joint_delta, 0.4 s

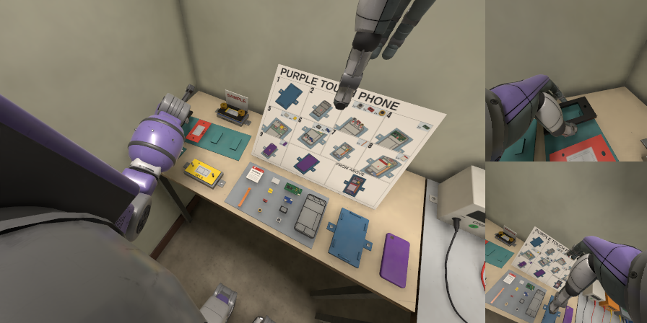R joints 126 19 -78 121 -98 103 -80, 354 32 458, 0 0 -100, 100 0 0, 96, tips 15 -12 123, 21 106 124, 4 106 125, -13 107 122. L joints 21 21 16 82 -17 -66 94, 460 523 48, 47 5 -88, 11 -99 0, 31, tips 15 -15 124, 15 -78 125, 7 -44 67, -10 -41 59. Torso joints 516. Base. Head 30 56. Camera 92 35 599, 48 28 -83, 50 -87 0

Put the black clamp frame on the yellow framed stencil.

L500502504519506482489485t501486498i501514498m500499496r500498496 E500499
